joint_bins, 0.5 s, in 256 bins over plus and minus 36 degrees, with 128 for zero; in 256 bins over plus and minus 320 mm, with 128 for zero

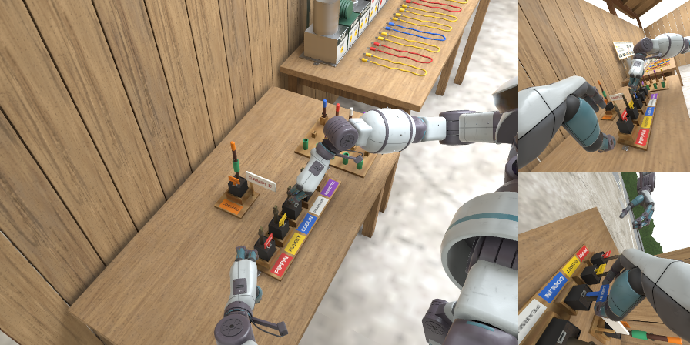R joints 49 38 -45 117 57 -62 -51, 620 -26 148, 49 5 -87, -8 100 1, 24, tips 21 26 153, 22 87 155, 9 55 79. L joints 6 84 -15 116 160 -25 -86, 540 319 214, 22 -52 -83, -59 60 -54, 68, tips 21 -14 153, 30 -102 155, 6 -102 155. Torso joints 520. Base. Camera 150 735 1242, 42 -52 -74, -82 -57 -7

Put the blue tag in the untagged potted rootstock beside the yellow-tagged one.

122 128 126 122 129 137 120 20 128 128 128 128 128 128 128 128 128 128 128 128 128 128 128 128 147 128 128 128 128 128 128 128 128 128 128 128 128 128
